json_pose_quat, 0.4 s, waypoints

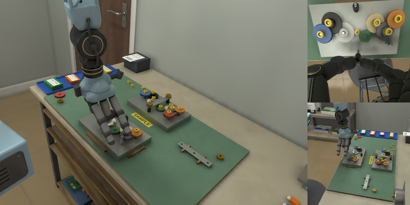R 491 51 111, 11 -2 -99, -27 -96 -1, 6, tips 0 -17 158, 30 122 159, 0 12 160, -30 120 161. Camera 47 -420 596, 72 44 -54, 57 -82 10
{"arm": {"position": [0.491, 0.051, 0.111], "rotation": [0.003, 0.989, -0.135, 0.057], "gripper": 0.006, "thumb": [0.000, -0.017, 0.158], "index": [0.030, 0.122, 0.159], "middle": [0.000, 0.012, 0.160], "ring": [-0.030, 0.120, 0.161]}}

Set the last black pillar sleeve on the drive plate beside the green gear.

{"arm": {"position": [0.491, 0.051, 0.108], "rotation": [0.003, 0.989, -0.135, 0.056], "gripper": 0.000, "thumb": [0.000, -0.012, 0.155], "index": [0.030, 0.122, 0.160], "middle": [0.000, 0.005, 0.156]}}
